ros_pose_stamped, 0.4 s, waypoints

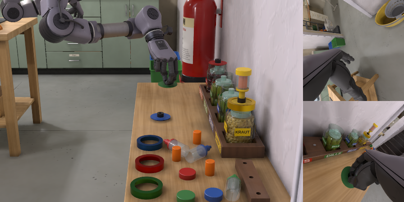R 322 -506 104, 0 0 -100, 3 -100 0, 12, tips 15 34 123, 22 61 125, 5 61 125, -11 40 59, -27 38 53. L 274 436 180, -48 48 -73, -87 -29 39, 96, tips 15 12 123, 26 -105 124, 5 -106 125, -16 -106 122, -40 -102 103. Base. Camera -376 -1706 507, 44 84 -33, 88 -47 0
right_pose: {position: {x: 0.3222, y: -0.5055, z: 0.1042}, orientation: {x: 1.000, y: 0.016, z: 0.002, w: 0.001}}
right_gripper: {position: 0.0119}
right_thumb: {thumb_x: 0.0146, thumb_y: 0.0342, thumb_z: 0.1232}
right_index: {index_x: 0.0217, index_y: 0.0614, index_z: 0.1248}
right_middle: {middle_x: 0.0050, middle_y: 0.0609, middle_z: 0.1254}
right_ring: {ring_x: -0.0115, ring_y: 0.0402, ring_z: 0.0586}
right_little: {little_x: -0.0273, little_y: 0.0381, little_z: 0.0535}
left_pose: {position: {x: 0.2739, y: 0.4363, z: 0.1798}, orientation: {x: -0.716, y: 0.596, z: 0.363, w: 0.030}}
left_gripper: {position: 0.0960}
left_thumb: {thumb_x: 0.0150, thumb_y: 0.0120, thumb_z: 0.1231}
left_index: {index_x: 0.0259, index_y: -0.1054, index_z: 0.1244}
left_middle: {middle_x: 0.0050, middle_y: -0.1062, middle_z: 0.1253}
left_ring: {ring_x: -0.0161, ring_y: -0.1064, ring_z: 0.1217}
left_little: {little_x: -0.0397, little_y: -0.1020, little_z: 0.1032}
base: {forward: 0.0000, left: 0.0000, turn_left: 0.000}

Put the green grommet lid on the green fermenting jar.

right_pose: {position: {x: 0.4122, y: -0.5697, z: 0.1695}, orientation: {x: 1.000, y: 0.015, z: 0.001, w: 0.001}}
right_gripper: {position: 0.0000}
right_thumb: {thumb_x: 0.0176, thumb_y: 0.0517, thumb_z: 0.1167}
right_index: {index_x: 0.0207, index_y: 0.0514, index_z: 0.1218}
right_middle: {middle_x: 0.0050, middle_y: 0.0484, middle_z: 0.1194}
right_ring: {ring_x: -0.0114, ring_y: 0.0411, ring_z: 0.0569}
right_little: {little_x: -0.0273, little_y: 0.0393, little_z: 0.0512}
left_pose: {position: {x: 0.2742, y: 0.4363, z: 0.1800}, orientation: {x: -0.716, y: 0.596, z: 0.363, w: 0.030}}
base: {forward: -0.0001, left: -0.0001, turn_left: 0.000}
